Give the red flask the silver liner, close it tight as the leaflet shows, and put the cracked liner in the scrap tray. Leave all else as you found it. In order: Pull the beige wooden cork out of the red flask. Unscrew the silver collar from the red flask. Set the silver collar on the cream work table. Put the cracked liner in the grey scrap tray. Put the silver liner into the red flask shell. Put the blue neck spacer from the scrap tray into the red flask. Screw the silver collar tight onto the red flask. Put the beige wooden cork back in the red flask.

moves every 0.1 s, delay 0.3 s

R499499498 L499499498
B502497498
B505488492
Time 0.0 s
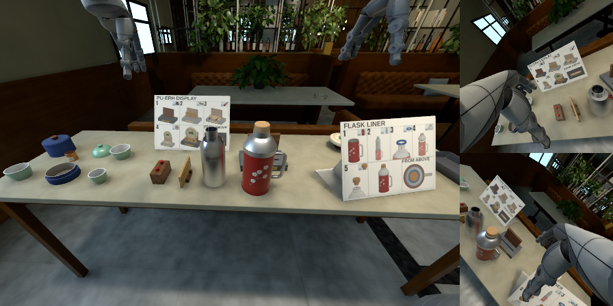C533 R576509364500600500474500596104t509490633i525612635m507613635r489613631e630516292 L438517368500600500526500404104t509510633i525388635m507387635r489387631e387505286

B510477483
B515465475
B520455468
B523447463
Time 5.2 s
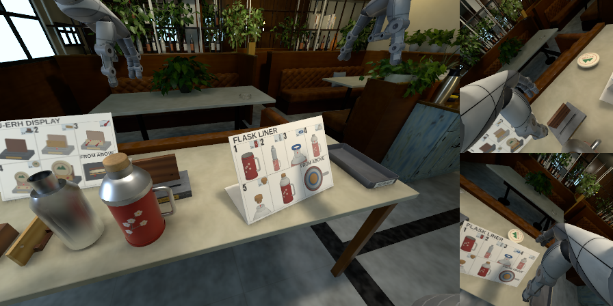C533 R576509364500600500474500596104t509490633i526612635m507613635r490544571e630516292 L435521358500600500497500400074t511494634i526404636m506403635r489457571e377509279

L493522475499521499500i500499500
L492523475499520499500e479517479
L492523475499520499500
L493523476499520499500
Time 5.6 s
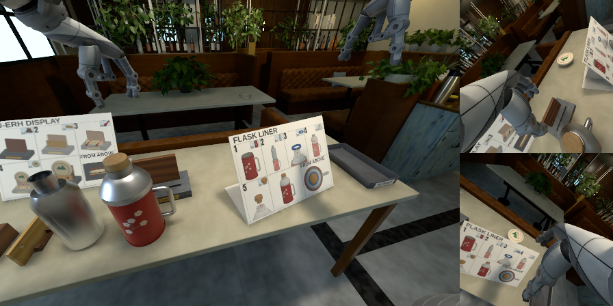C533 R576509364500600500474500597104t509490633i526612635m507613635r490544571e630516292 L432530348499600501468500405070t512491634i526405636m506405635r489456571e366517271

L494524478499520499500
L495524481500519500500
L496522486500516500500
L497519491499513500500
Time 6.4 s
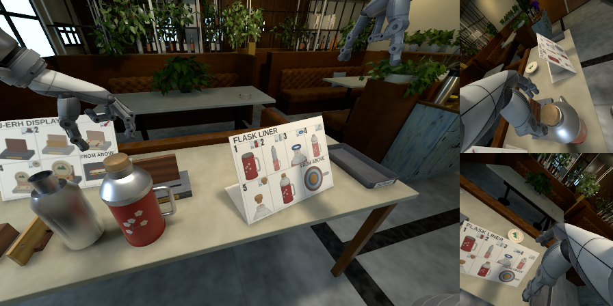C533 R576509364500600500474500597104t509490633i526612635m507613635r490544571e630516292 L429549334499600500426500432072t512492634i526405636m506405635r489457572e354531259

L500499499
hold
hold
hold
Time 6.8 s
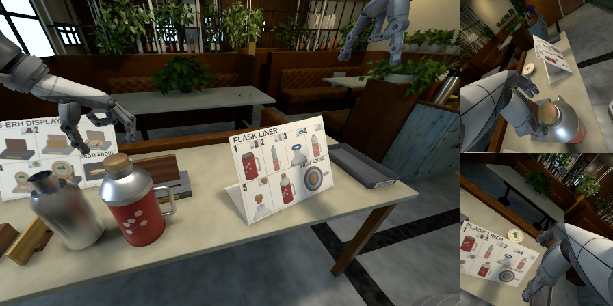C533 R576510364500600500474500597104t509490633i526612635m507613635r490544571e630516292 L429550333500600500424500435072t512492634i526405636m506405635r489457572e353532258

L499499498
L499499497
hold
L500499498
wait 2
L500501499t501496500i500503500m500504500
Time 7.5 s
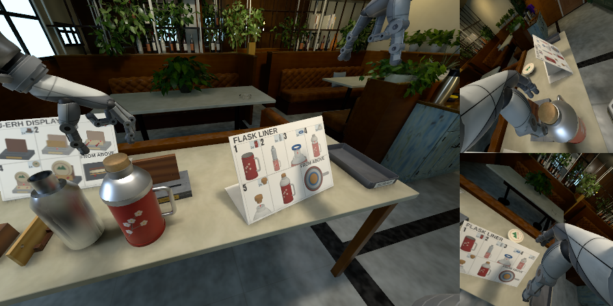C533 R576510364500600500474500597104t509490633i526612635m507613635r490544571e630516292 L428550333500600500424500435072t512492634i526405636m506405635r489457572e353532258

L500504499t501495500i500504500m500505500
L500511499i500504500m500505500
L500517499t500501500i500499500m501500500
L499520499t500492500i500504500m500504500r500500499
L500519499t500499500i500502500m500502500
L500515499t500497500m500502500
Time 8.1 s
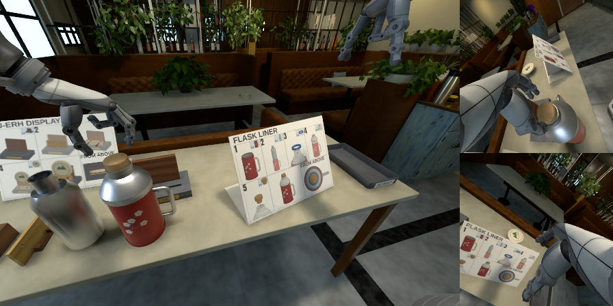C533 R576510364500600500474500597104t509490633i526612635m507613635r490544571e630516292 L429552333500600500424500435063t512488634i526409636m506410635r489457572e353533258

L500509499t500502500i500501500
L500505498r500500501
hold
hold
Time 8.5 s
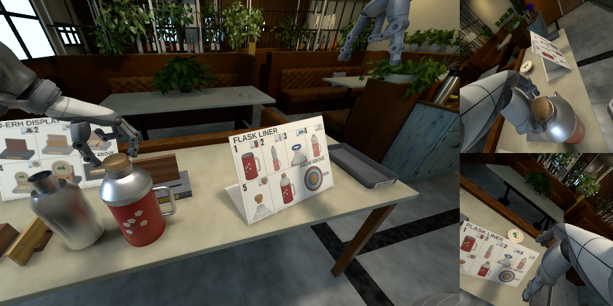C533 R576510364500600500474500597104t509490633i526612635m507613635r490544571e630516292 L429560333500600500424500435058t513485634i526411636m507412635r489457571e352537257

hold
Lt501496500i500504500m500504500
Lt501495500i500505500m500505500
Li500505500m500505500
Lt501496500i500505500m500505500
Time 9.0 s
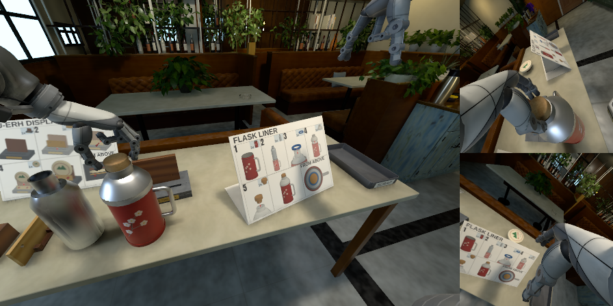C533 R576510364500600500474500597104t509490633i526612635m507613635r490544571e630516292 L429561333500600500424500435059t513486634i526412636m507412635r489457572e352537257

Lt501496500i500505500m500505500
Lt500501500i500506500m500505500
Lt500496499i500502499m500502499r500500499
L499499499t501487498i499504499m500504498r500500497
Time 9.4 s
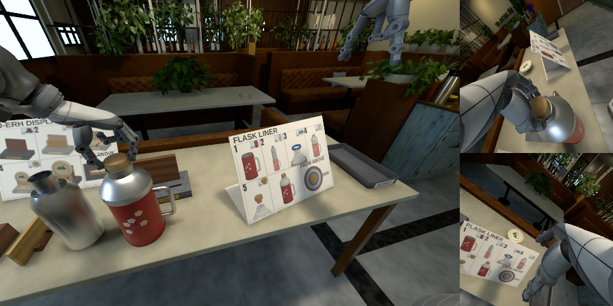C533 R576510364500600500474500597104t509490633i526612635m507613635r490544571e630516292 L429561333500600500424500435048t513481634i526418636m507418635r489457572e352537257

Lt502477496i499507499m500507498
Lt502477495i499510498m500509497r500500497
L500497499t502478495i499512498m500511497r500500497
L500492499t501479496i499513498m499512497r500500497
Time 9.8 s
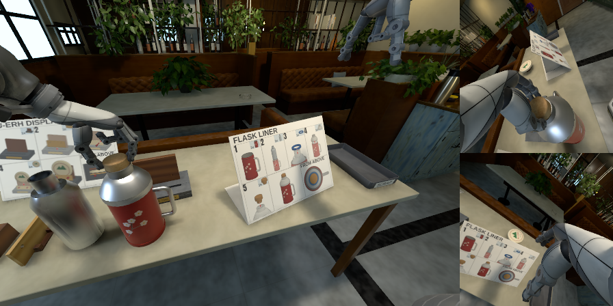C533 R576510364500600500474500597104t509490633i526612635m507613635r490544571e630516292 L429561333500600500424500435045t513481634i526420635m507420635r489456570e352537257

L500484499500501500500t501479496r500500497
L500476499500503500500t501479495r500500497
L498469501500505500500t502478495r500499497e506487507
L495467505500506500500t502477495r500499497
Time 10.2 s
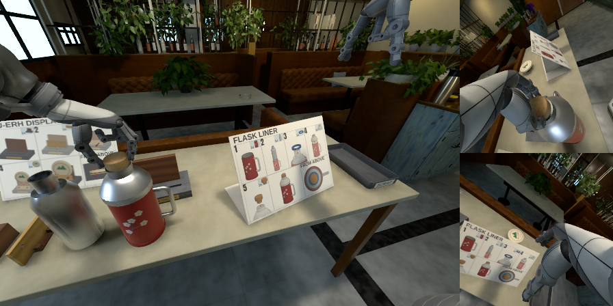C533 R576510364500600500474500597104t509490633i526612635m507613635r490544571e630516292 L429560333500600500424500435043t514479634i526420636m507420635r489456566e352537257

L489475513500507500500t502478495
L483490521500508500500t502478495r500499498
L477508528500508500500t501478495
L474523532500509500500t501478495r499498499
